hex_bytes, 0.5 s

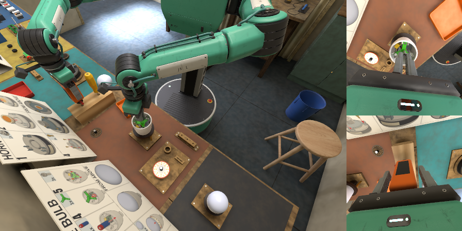R -381 497 441, 0 100 0, -78 0 63, 70. L -104 503 334, 0 100 0, 19 0 98, 8. Base. Camera 657, 3 83 56, 100 -3 0

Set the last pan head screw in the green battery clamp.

8028048028008008005D189A7F58B1800800800FFF800800800
